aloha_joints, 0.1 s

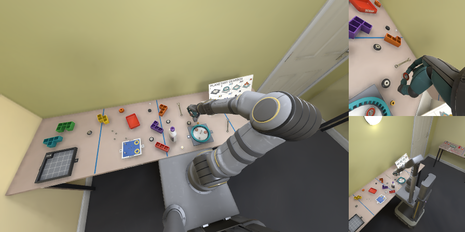R joints 89 21 68 139 43 7 -86, 405 -62 99, 0 0 -100, 95 30 0, 9, tips 15 24 90, 15 53 92, 6 38 53. Torso joints 472. Base. Camera 9 142 715, 55 -13 -82, -23 -97 0
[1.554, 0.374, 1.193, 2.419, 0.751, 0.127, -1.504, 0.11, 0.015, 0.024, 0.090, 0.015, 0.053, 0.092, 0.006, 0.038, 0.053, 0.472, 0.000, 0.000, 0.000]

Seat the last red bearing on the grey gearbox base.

[1.868, 0.368, 1.385, 2.480, 0.653, 0.334, -1.679, 0.00, 0.015, 0.028, 0.088, 0.016, 0.046, 0.089, 0.006, 0.038, 0.053, 0.472, 0.000, 0.000, 0.000]
